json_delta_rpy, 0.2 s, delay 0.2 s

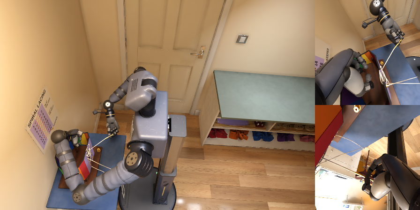R 285 -111 244, -14 98 11, -23 7 -97, 0, tips 18 37 106, 19 52 108, 6 44 67, -10 41 60, -21 40 55. L 438 -4 345, -27 12 -95, -14 98 17, 6, tips 17 -32 106, 18 -62 108, 6 -43 74, -10 -40 66, -21 -39 60. Base. Camera 46 649 1600, -4 -61 -79, -100 -3 7

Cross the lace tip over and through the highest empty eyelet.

{"right": {"position": {"x": -1.5, "y": -2.8, "z": 0.7}, "rotation": {"roll": -0.1, "pitch": -0.2, "yaw": 0.4}}, "left": {"grip": 0.07}}
